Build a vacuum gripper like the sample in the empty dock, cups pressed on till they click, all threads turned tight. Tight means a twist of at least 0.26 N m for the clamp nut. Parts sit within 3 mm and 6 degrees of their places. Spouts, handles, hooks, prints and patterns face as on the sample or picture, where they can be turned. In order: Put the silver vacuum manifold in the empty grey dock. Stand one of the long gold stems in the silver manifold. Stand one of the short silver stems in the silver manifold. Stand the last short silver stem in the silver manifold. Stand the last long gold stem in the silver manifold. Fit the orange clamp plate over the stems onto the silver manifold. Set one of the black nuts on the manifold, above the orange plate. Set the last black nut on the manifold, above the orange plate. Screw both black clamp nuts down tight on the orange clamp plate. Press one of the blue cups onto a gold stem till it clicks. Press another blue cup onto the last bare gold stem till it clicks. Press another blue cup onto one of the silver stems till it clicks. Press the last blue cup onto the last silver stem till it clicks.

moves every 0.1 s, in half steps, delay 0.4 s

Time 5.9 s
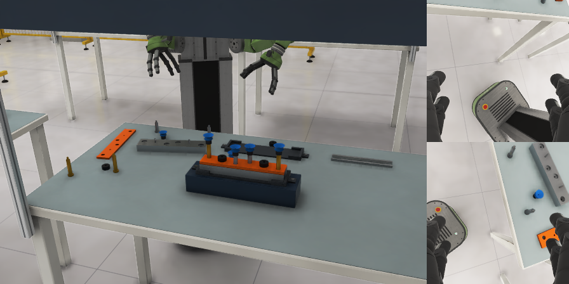C525 R449629710527587460450477416126t518426647i518574647m482574647r482426647e452617796 L548646716445579472422465552126t518574647i518426647m482426647r482574647e534617789

hold
L492498498
L478496492500502500500
L458492485502506498500
L436488477504512494500
L418488475506518492500
L404488475508524490500
L400488478510530488500
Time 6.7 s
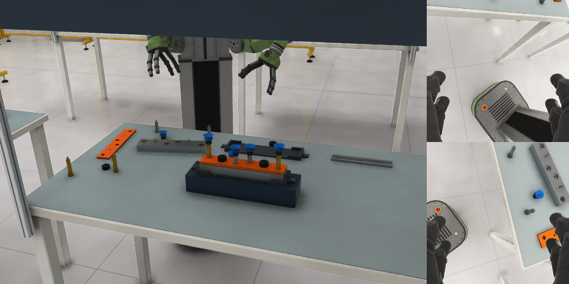C525 R449629710527587460450477416126t518426647i518574647m482574647r482426647e452617796 L545645715445579473423465553126t518574647i518426647m482426647r482574647e534617790

L402486480510534486500
L412488483510540482500
L422490485510546478500
L438490485508550476500
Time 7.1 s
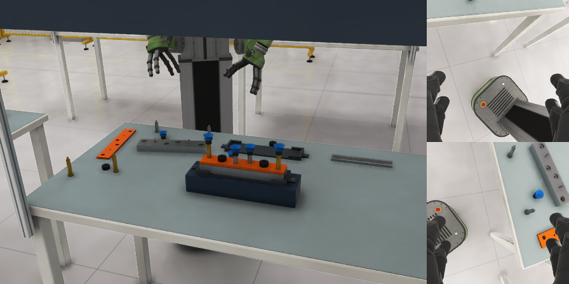C525 R449629710527587460450477416126t518426647i518574647m482574647r482426647e452617796 L526643710448584486429467562126t518574647i518426647m482426647r482574647e539619788

L458490483504550474500
R508500500500498500500 L478490480500550474500
R520504496502494502500 L492490476498552474500
R538510489504486506500 L504492470496552474500
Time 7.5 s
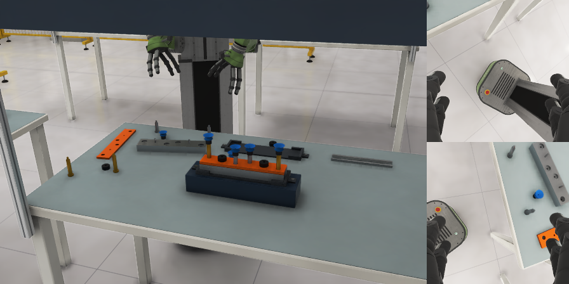C525 R449629710527587460450477416126t518426647i518574647m482574647r482426647e452617796 L509641707461592507447471579126t518574647i518426647m482426647r482574647e542615775

R556516485506476512500 L511492464494550474500
R562524485510466516500 L517492458492550476500
R562528489512458522500 L521490452490550476500
R554526491510452526500 L523490446486550478500
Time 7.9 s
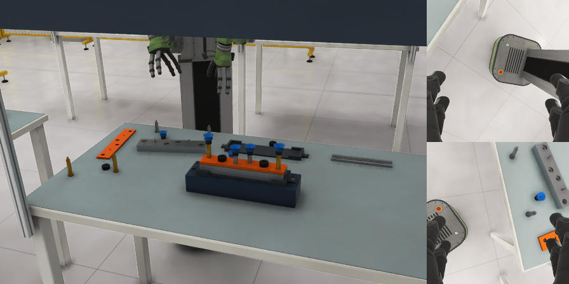C525 R452630709527588462453477415126t518426647i518574647m482574647r482426647e450618796 L505640702485597518476479595126t518574647i518426647m482426647r482574647e537600763

R540522493508450526500 L523488440484552478500
R524518492506450526500 L521488438482552480500
R512514490504450528500e502490480 L519486436480550482500e490496488
R502510484502450530500 L513488438480546486500
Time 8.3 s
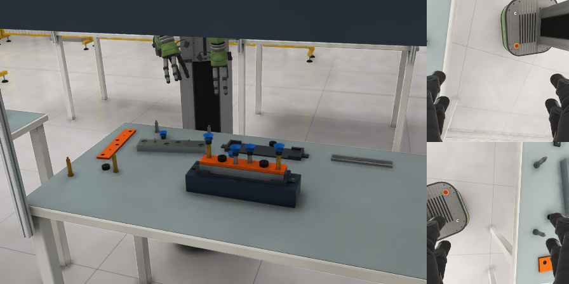C525 R465636707523594476481480404126t518426647i518574647m482574647r482426647e442618788 L509638692509599513510486599126t518574647i518426647m482426647r482574647e532591755

R496506476500450530500 L507488442482542488500
R490504470496450530500 L503492456486534490500
R485500464492452530500 L502492470488524494500
R485494458488452528500 L500496484492514498500
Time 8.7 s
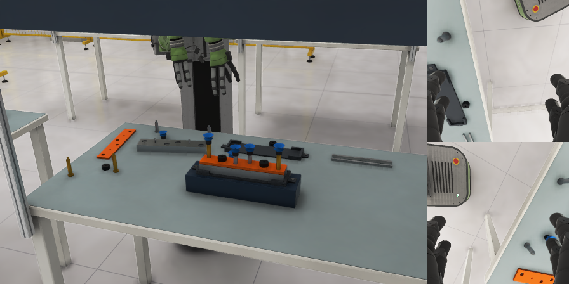C525 R469640704509599486521484404126t518426647i518574647m482574647r482426647e441615779 L514635677524597494545495589126t518574647i518426647m482426647r482574647e529590751

R485490452486450528500
R489486446482450526500
R493482442480452524500
R497478444480456522500 L502498502
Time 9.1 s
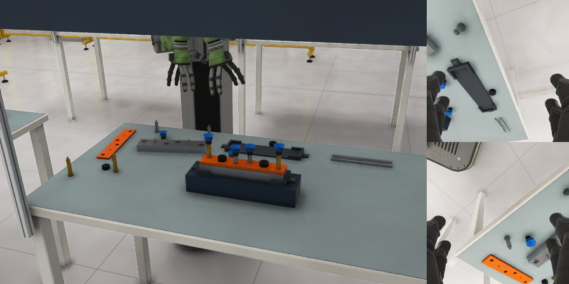C525 R466641697492598484558491419126t518426647i518574647m482574647r482426647e443611772 L515634667527594479563499577126t518574647i518426647m482426647r482574647e529591749

R501478448480460518500
R503482460482468514500
R506484472486478508500
R506490486492488504500
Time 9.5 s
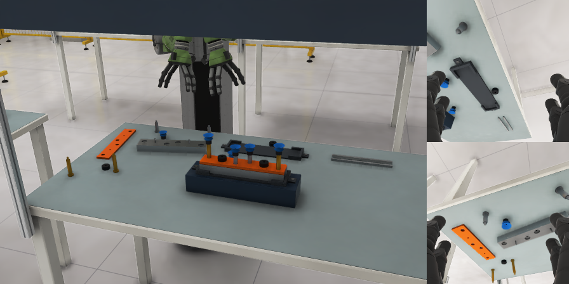C525 R463637684483593467584496446126t518426647i518574647m482574647r482426647e445611769 L515634667526594478564500577126t518574647i518426647m482426647r482574647e529591750

R502494496496496502500
hold
hold
hold
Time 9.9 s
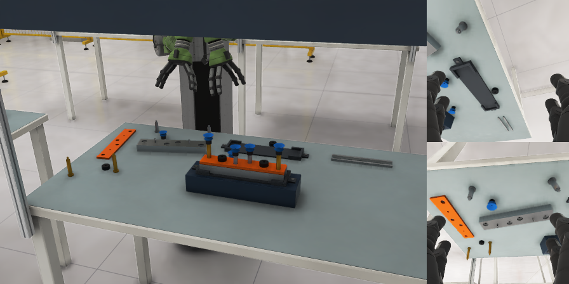C525 R464634675483587454594500465126t518426647i518574647m482574647r482426647e446613767 L515633667526594478564500577126t518574647i518426647m482426647r482574647e529591750

hold
R500500504 L500498504
hold
R500498504
L502500504
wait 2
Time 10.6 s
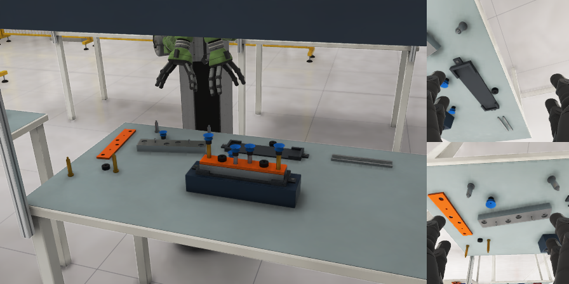C525 R464634675483587453594500466126t518426647i518574647m482574647r482426647e445613767 L515633667526594478564500577126t518574647i518426647m482426647r482574647e529591750

B503502496
B511507486
B523514473
B534521461
B543526450
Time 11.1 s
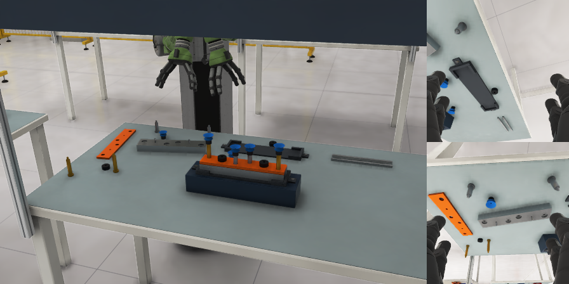C525 R464633675483587453594500466126t518426647i518574647m482574647r482426647e445613768 L515634667526594478564500577126t518574647i518426647m482426647r482574647e529591750

B549529443
L503502494 B552531439
B553531438
B551530439
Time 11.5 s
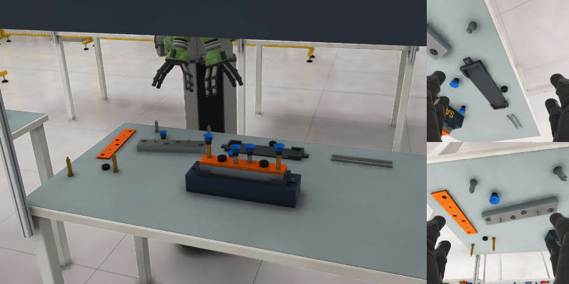C525 R460633671480586454591499459126t518426647i518574647m482574647r482426647e450613763 L511633659525594475570500572126t518574647i518426647m482426647r482574647e531591739

B546527445
B539523454
B530518465
B519512477
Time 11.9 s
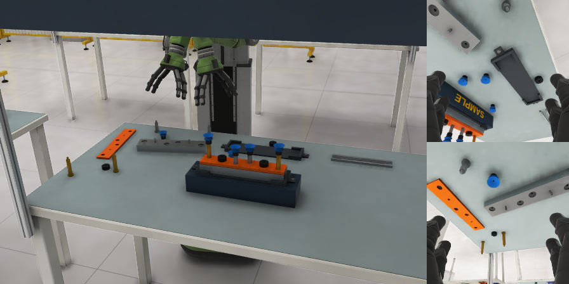C525 R454634655471587459582500443126t518426647i518574647m482574647r482426647e459613749 L502634634520594472581500558126t518574647i518426647m482426647r482574647e535591712

B507505490
hold
hold
hold
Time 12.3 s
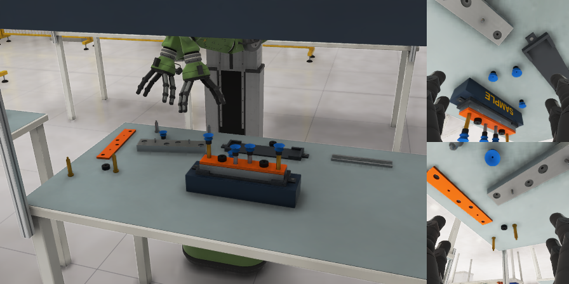C525 R446634645466587464574500432126t518426647i518574647m482574647r482426647e464613738 L490634618516594470589500546126t518574647i518426647m482426647r482574647e534591690

hold
hold
hold
hold
